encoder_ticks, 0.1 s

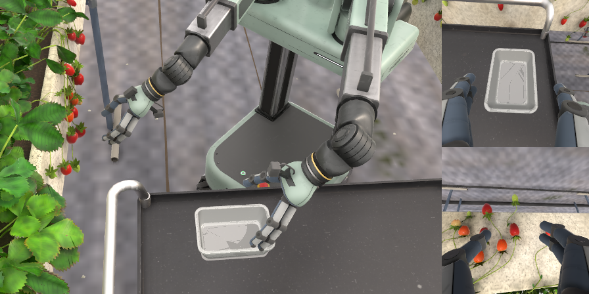R joints -11 80 104 -46 -51 -21, 706 -184 815, 61 -46 -64, 60 80 0, 81, tips 0 -50 146, 12 49 147, -12 49 147. L joints 23 96 233 37 -81 21, 757 316 948, 45 -46 -77, -71 -70 0, 126, tips 0 75 145, 12 -74 147, -12 -74 147. Torso joints 557. Camera 1291 592 1786, -55 -38 -74, -62 78 6
1925,2954,104,1523,1463,1803,81,0,-50,146,12,49,147,-12,49,147,2313,3141,233,2471,1125,2282,126,0,75,145,12,-74,147,-12,-74,147,557

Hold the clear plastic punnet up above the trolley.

1925,2954,104,1523,1463,1804,82,0,-50,145,12,49,147,-12,49,147,2313,3141,233,2471,1125,2281,126,0,75,145,12,-74,147,-12,-74,147,557
